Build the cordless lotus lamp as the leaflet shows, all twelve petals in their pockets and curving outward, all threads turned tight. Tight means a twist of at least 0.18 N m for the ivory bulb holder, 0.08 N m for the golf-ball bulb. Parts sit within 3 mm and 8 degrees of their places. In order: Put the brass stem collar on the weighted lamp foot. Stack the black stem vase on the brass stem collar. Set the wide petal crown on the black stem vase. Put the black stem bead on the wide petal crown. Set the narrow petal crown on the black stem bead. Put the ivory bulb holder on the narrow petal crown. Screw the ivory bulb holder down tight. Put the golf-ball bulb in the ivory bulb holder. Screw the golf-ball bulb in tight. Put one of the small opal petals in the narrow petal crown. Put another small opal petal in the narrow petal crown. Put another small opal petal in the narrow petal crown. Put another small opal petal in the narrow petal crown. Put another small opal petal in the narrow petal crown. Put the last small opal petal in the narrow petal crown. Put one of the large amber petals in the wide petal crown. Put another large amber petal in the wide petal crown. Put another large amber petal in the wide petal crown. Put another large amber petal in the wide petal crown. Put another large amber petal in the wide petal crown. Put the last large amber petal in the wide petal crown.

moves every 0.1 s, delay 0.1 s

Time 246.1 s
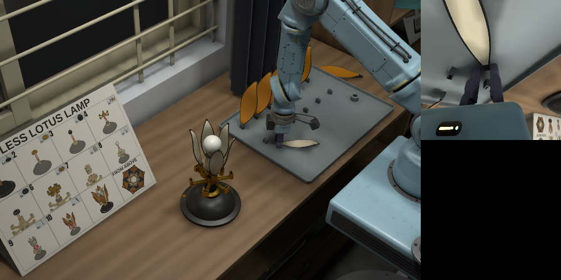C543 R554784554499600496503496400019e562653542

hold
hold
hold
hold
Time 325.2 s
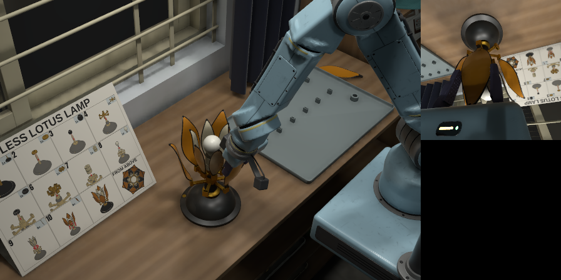C543 R513737480475595519428495430053e564616463

R501505500
R501504500
hold
R500501500
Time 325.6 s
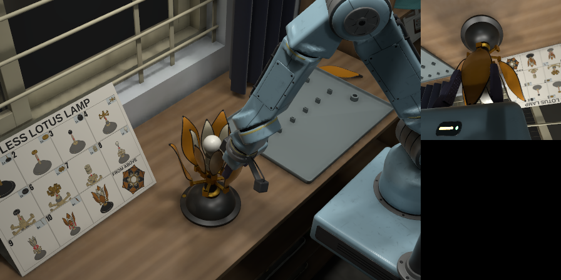C543 R513739480474595519428494430053e562617461

hold
hold
R500500500500500500510
R499501499500500500504
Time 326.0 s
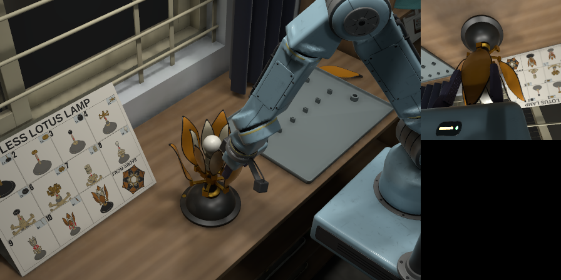C543 R513739480475595519428495430053e562617461

hold
hold
R500499500
hold
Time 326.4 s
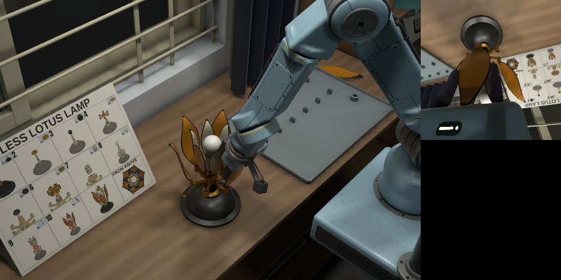C543 R513739480475595519428495430057e562618461

hold
hold
R501497500
R502493499
R504487497
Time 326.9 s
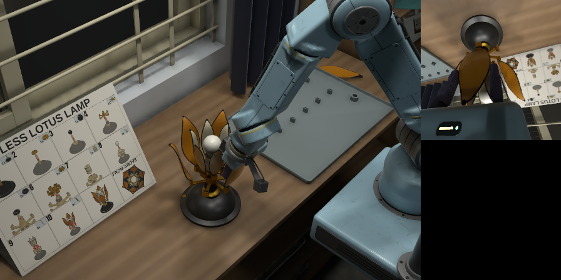C543 R513738480475595519428495430057e562617462

R505481496
R506478496
R506478496
R504483497
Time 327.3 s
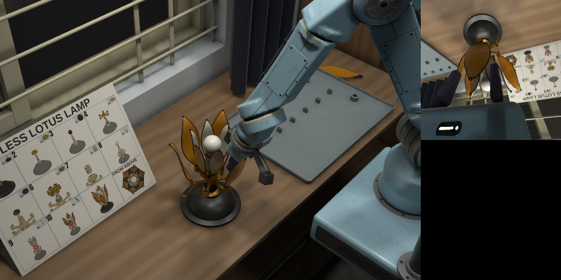C543 R516729478475595519428495430057e570612465

R502490498
R500496499
hold
hold
